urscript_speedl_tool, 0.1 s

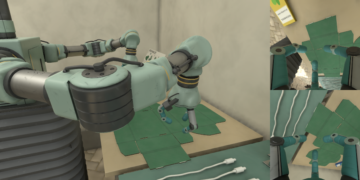R 136 301 485, -5 99 15, -26 -16 95, 49, tips 0 -33 136, 27 16 133, -28 16 133. L -46 285 943, -12 99 -8, 87 15 46, 49, tips 0 34 136, 28 -16 133, -28 -16 133. Base. Camera 441, -1 34 94, 100 3 0

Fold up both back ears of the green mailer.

speedl(in_tool([-0.060, 0.115, 0.086, -0.07, 0.00, -0.01]), a=5) # right
rq_move(178) # right
set_thumb([0.000, -0.067, -0.018]) # right
set_index([0.084, 0.046, 0.035]) # right
set_middle([-0.084, 0.046, 0.035]) # right
speedl(in_tool([-0.070, 0.071, 0.040, 0.04, -0.22, -1.19]), a=5) # left
rq_move(175) # left
set_thumb([0.000, 0.079, 0.017]) # left
set_index([0.056, -0.039, 0.026]) # left
set_middle([-0.056, -0.039, 0.026]) # left
set_base([0.000, 0.000, 0.00])
